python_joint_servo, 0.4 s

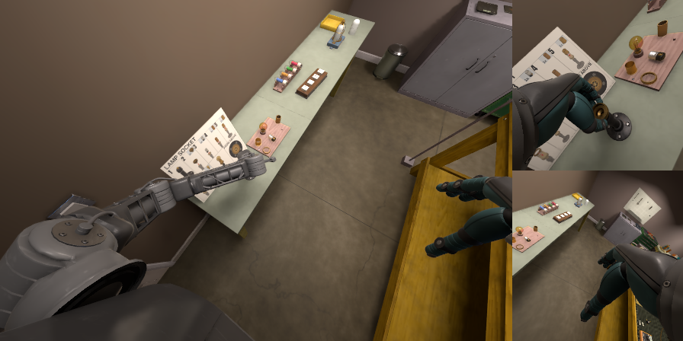R joints 104 60 -69 131 82 -98 69, 421 -185 1467, 0 0 -100, 100 0 0, 96, tips 15 -12 123, 21 106 124, 4 106 125, -13 107 122. L joints 18 29 -39 92 -4 -93 99, 514 291 981, 3 0 -100, -43 -90 -1, 32, tips 16 -22 124, 24 -70 126, 7 -70 125, -10 -43 56. Torso joints 606. Base. Camera 210 35 1748, 35 24 -91, 57 -82 0
right.servo_j([1.815, 1.044, -1.212, 2.294, 1.427, -1.706, 1.204])
right.gripper.move(0.096)
right.move_thumb(0.015, -0.012, 0.123)
right.move_index(0.021, 0.106, 0.124)
right.move_middle(0.004, 0.106, 0.125)
right.move_ring(-0.013, 0.107, 0.122)
left.servo_j([0.313, 0.510, -0.688, 1.610, -0.067, -1.631, 1.730])
left.gripper.move(0.032)
left.move_thumb(0.016, -0.022, 0.124)
left.move_index(0.024, -0.070, 0.126)
left.move_middle(0.007, -0.070, 0.125)
left.move_ring(-0.010, -0.043, 0.056)
torso.move(0.606)
base.move(0.000, 0.000, 0.000)

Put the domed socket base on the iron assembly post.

right.servo_j([1.815, 1.042, -1.212, 2.294, 1.427, -1.706, 1.206])
left.servo_j([0.304, 0.585, -0.720, 1.658, -0.017, -1.522, 1.631])
left.gripper.move(0.018)
left.move_thumb(0.018, -0.044, 0.118)
left.move_index(0.022, -0.058, 0.123)
left.move_middle(0.006, -0.060, 0.122)
